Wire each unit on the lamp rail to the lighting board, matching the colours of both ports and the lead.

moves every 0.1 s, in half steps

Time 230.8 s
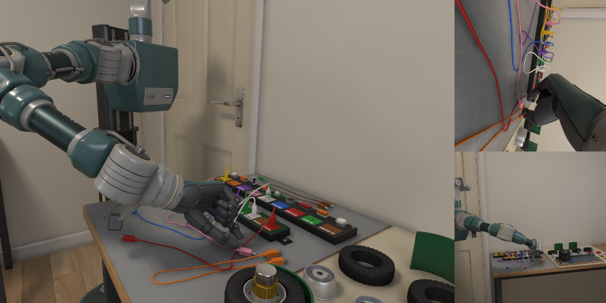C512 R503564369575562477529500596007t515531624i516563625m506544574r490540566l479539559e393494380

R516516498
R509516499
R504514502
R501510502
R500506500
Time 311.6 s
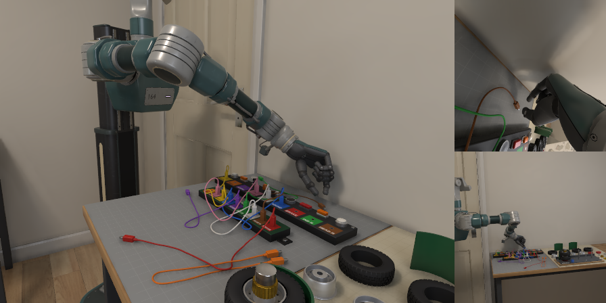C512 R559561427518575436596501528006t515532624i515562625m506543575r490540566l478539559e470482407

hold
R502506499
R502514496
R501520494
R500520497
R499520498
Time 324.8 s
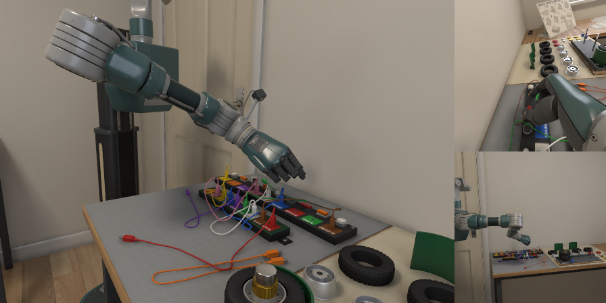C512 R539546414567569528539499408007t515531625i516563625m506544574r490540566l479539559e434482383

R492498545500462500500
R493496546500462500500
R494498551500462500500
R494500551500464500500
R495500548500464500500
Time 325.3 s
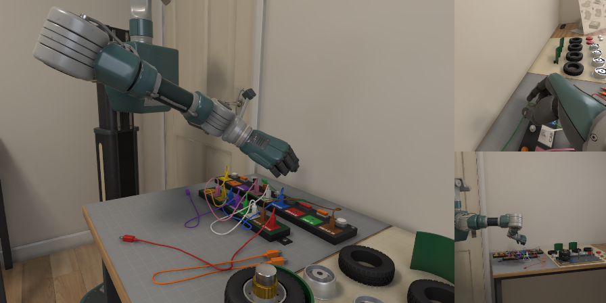C512 R537546427553569549568499427007t515531625i516563625m506544574r490540566l479539559e430482382

R493500546500462500500
R495498548500462500500
R494498551501462502500
R495498552501462502500
R495500552500462500500
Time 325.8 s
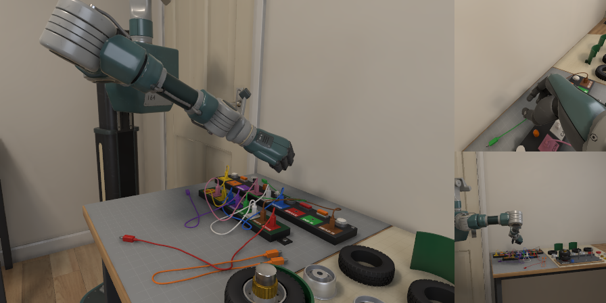C512 R535546441533569565589500455007t515531625i516563625m506544574r490540566l479539559e433477383

R495500552502464499500e504534499
R495498552502464499500
R495500555502460499500
R497502556499460498500
R497510551497462500500
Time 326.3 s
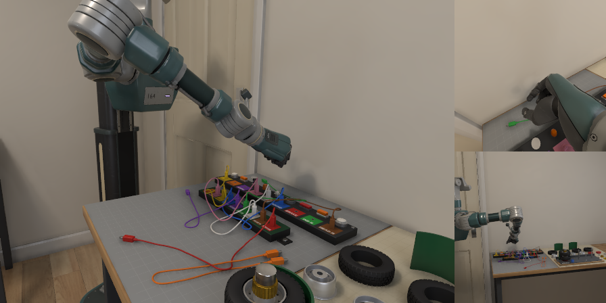C512 R533546455509568572599500488007t515531625i516563625m506544574r490540566l479539559e443471387

R495524548498462501500
R494542543500462500500
R496554537500462500500
R498558528500462500500
R501548522500466500500
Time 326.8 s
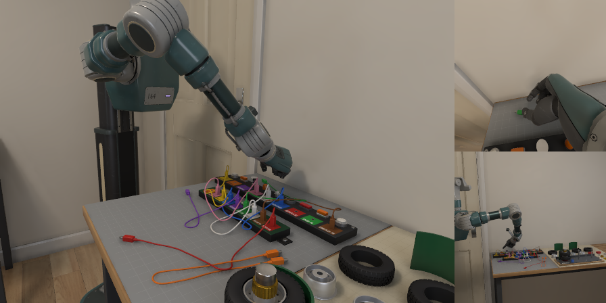C512 R531559464483568571597500523007t515531625i516563625m506544574r490540566l479539559e462468400

R499534513500474500500
R500518507500484500500
R500508503
hold
hold
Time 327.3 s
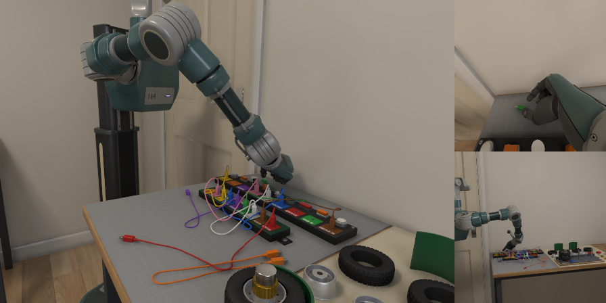C512 R531562464476568569594500533007t515531625i516563625m506544574r490540566l479539559e468472405

hold
R496504512497500500500
R492510520
R491516521
R494518516
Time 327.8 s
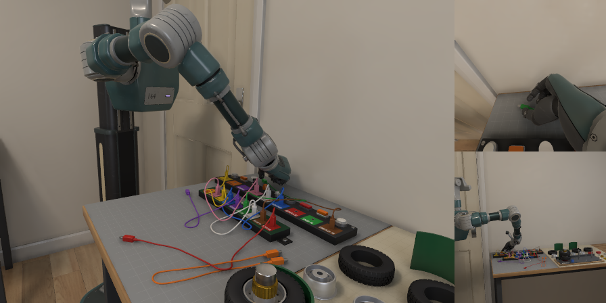C512 R530565468476569568594500533007t515531625i516563625m506544574r490540566l479539559e468473405

R496516512
R499514508
R498512504
R500510503
hold
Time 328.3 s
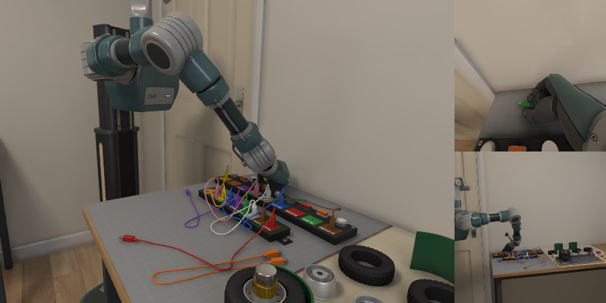C512 R530568469476569568594500533007t516531625i516563625m506544574r490540566l479539559e468476405

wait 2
Rt499506500i499497501
hold
Rt499506499i500495500
Rt499506500i501493500
Rt499503500i501495500
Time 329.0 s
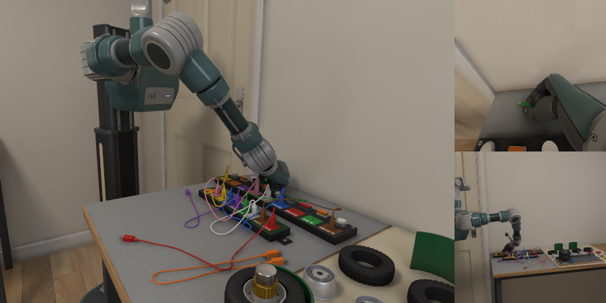C512 R530568469476569568594500533000t516536625i516559626m506544574r490540566l479539559e469476406

Rt499504498i501495498m500500499
Rt500509496i502491496m500500497r500500497l500500498
Rt500508497i501493497
Rt499505498i500496498m500500497r500500497l501500497
Rt499504499i500497499m500500497r500500497
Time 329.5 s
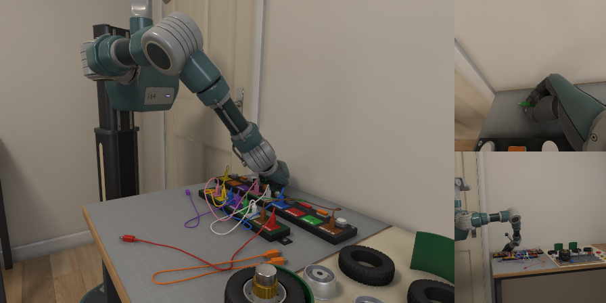C512 R530568469476569568594500533000t516537624i516558625m507544571r490540563l479539557e469476406

Rm500500497r500501498l500501498
Rt500504499
hold
R498488501t500506498i501494498m500500499r500501499l500500499
R498468501m500500498r500501498
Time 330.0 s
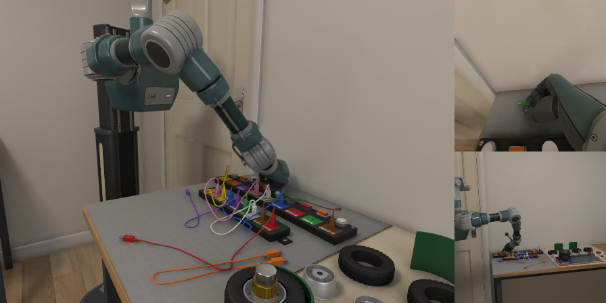C512 R529567469476569568594500533000t516537624i516558626m507544568r490541561l478540555e468476405

R498448501500502500500i501493498
R498438501499506498500t500506498m500500498r500501498l501500499
R497434500497516500500
R494432495496528501500
R491434491494536499500
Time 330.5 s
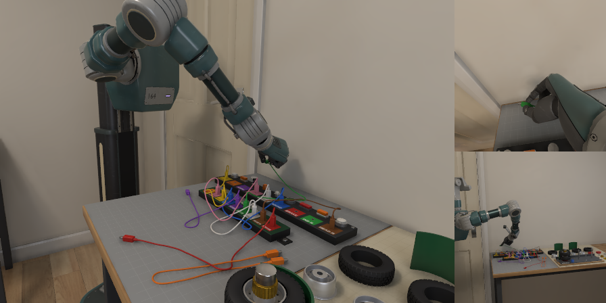C512 R529550467487571569598500518000t516537624i516558626m507544566r490542559l479540553e461463401

R490438490494538499500l500501499
R489448488494536499500m500500499
R490460485494536499500t501508498i501492498
R488476484494538502500t501507498i501494498r500500499e435558453
R490488482494538502500e447566464
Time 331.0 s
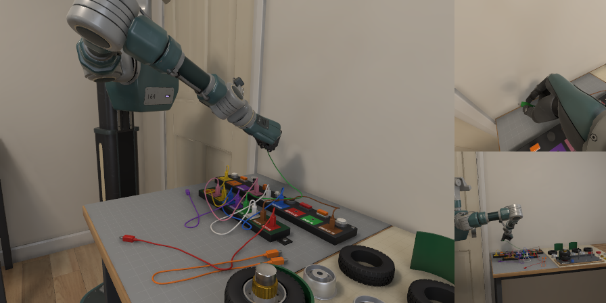C512 R527539463509574567599500487000t516537624i516558626m507544565r490542558l478541553e442467388

R491496484494538502500e464562476
R491500484494538502500t501506498e475552486
R490500485494538502500e484540492
R490498485494538502500t501507498i501493498e495532496
R491498484494538502500e503520500
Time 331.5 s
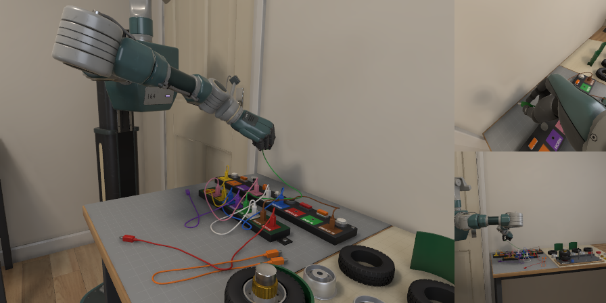C512 R526539458530578556588500453000t516537624i516558626m507544565r490542558l478541552e436480384

R491500484495538503500t501506498i501494498e512514504
R492502489495538503500t501507498i501493498e522508507
R493498490495538503500t501508498i502491497
R495498493496538505500t501510497i502490497m500501499r499501499l500500499
R495500496496538505500t501511496i502489496m500501498
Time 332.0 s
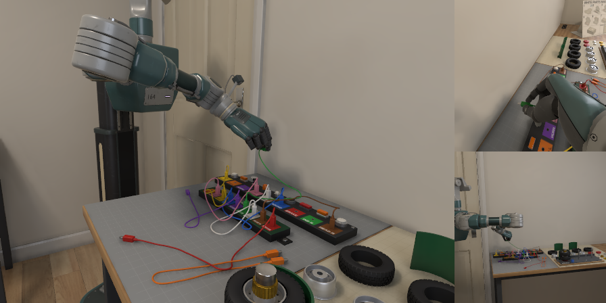C512 R524538453545581537564500423000t516537624i517558626m507545564r490543557l478541552e442482386

R496500498493532507500t501512496i501487495r500501499
R502500499491520511500t502513496i502486495
R509498491487506516500t501511496i502489496r500500499
R513498484486492522500t501507498i501493498
R517496476483484524500t500506498i500494498
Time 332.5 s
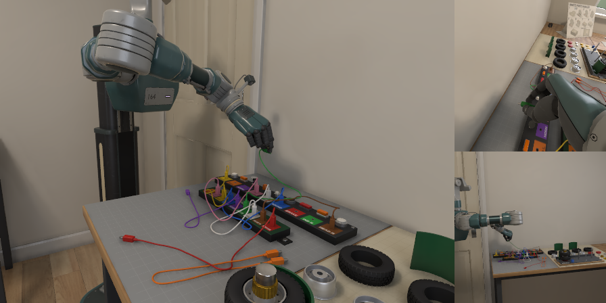C512 R526539449536590525557500418000t516537624i516558626m507545563r490543556l478541551e450479391

R521496468481482525500m500499501r500500501
R525498463481480525500l501500501
R527498459480480524500t501506498m500500502
R526496457479482522500
R526496457478482521500
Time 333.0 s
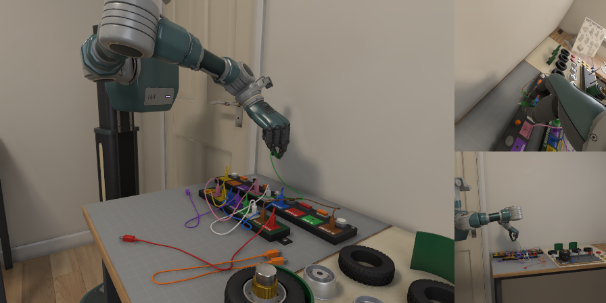C512 R532539438511599511571500429000t516537624i516558626m507545565r490543557l479541552e452471392

R527498459479482519500t501507498i501493498r500499501
R527500459478482521500t501506498i501494498
R524500458475480520500t501508498i501492498m500500499
R526498460475480517500t501509497i502491497r500501499l500500499
R526498460475482517500t501510497i502489496m500500498r500501498
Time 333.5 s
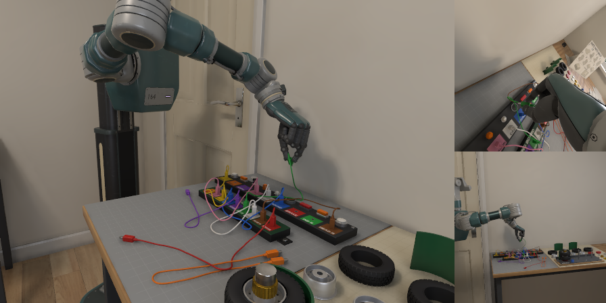C512 R538539425493599491582501443000t517537624i516557626m507545564r490542558l479541552e456466396

R524500458475482517500t501512496i502488495
R524502458474482516500t501513496i502487495
R524502458473482514500t501514495
R524504461472480512500
R522510462472480512500
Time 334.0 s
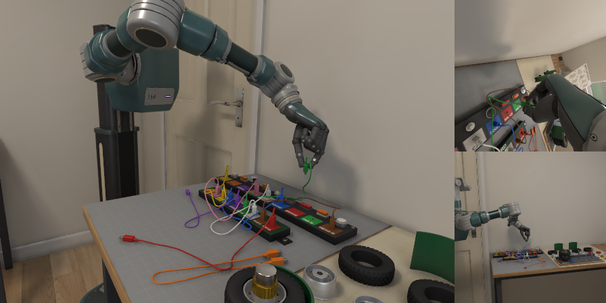C512 R545539412483592465591501458000t517538624i516557625m507545563r490543556l478541551e462465401

R521524463472482512500
R518540470471482511500
R513550476471482511500
R508552484470480509500
R507544493473482507500t501509497i501491497m500500499l500501499
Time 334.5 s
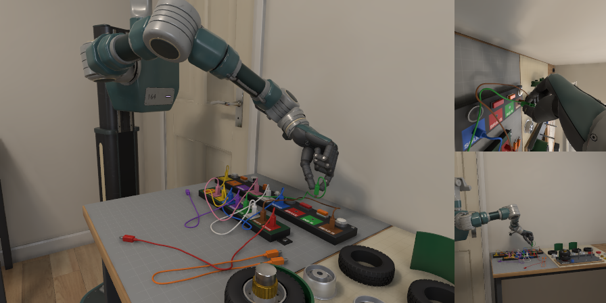C512 R549551404482577439597502474000t517538624i516557625m507545563r490543556l478541551e468470406

R502532499481486504500t500505498i500494498
R500516503487492502500m500500501l500500501
Rr500500501
Rm500500502
hold
hold
